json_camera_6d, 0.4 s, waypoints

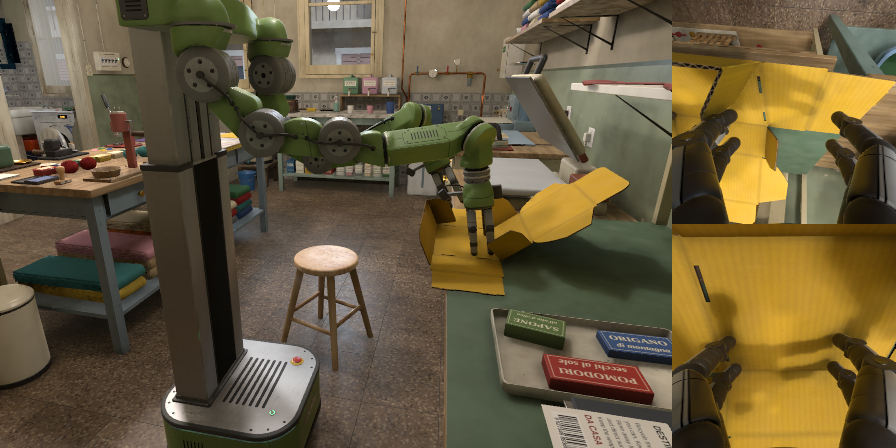R 354 40 1038, 15 94 29, 24 -32 92, 107, tips 19 -61 147, 18 62 146, -18 60 147, -18 -61 147. L 337 -75 1204, 47 88 8, 24 -22 95, 105, tips 19 61 147, 18 -60 147, -18 -61 147, -18 60 147. Base. Camera 1218, 0 -94 -33
{"right": {"position": [0.354, 0.040, 1.038], "rotation": [-0.958, 0.071, 0.277, 0.241, -0.323, 0.915], "gripper": 0.107, "thumb": [0.019, -0.061, 0.147], "index": [0.018, 0.062, 0.146], "middle": [-0.018, 0.060, 0.147], "ring": [-0.018, -0.061, 0.147]}, "left": {"position": [0.337, -0.075, 1.204], "rotation": [-0.851, 0.424, 0.310, 0.236, -0.217, 0.947], "gripper": 0.105, "thumb": [0.019, 0.061, 0.147], "index": [0.018, -0.060, 0.147], "middle": [-0.018, -0.061, 0.147], "ring": [-0.018, 0.060, 0.147]}, "base": [0.000, 0.000, 0.000]}

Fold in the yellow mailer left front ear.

{"right": {"position": [0.352, 0.057, 1.043], "rotation": [-0.960, 0.073, 0.269, 0.233, -0.319, 0.919], "gripper": 0.092, "thumb": [0.018, -0.051, 0.148], "index": [0.018, 0.050, 0.149], "middle": [-0.018, 0.060, 0.146], "ring": [-0.018, -0.061, 0.146]}, "left": {"position": [0.329, -0.072, 1.203], "rotation": [-0.851, 0.424, 0.309, 0.236, -0.217, 0.947], "gripper": 0.108, "thumb": [0.019, 0.061, 0.147], "index": [0.018, -0.063, 0.146], "middle": [-0.018, -0.061, 0.146], "ring": [-0.018, 0.060, 0.147]}, "base": [0.000, 0.000, 0.000]}
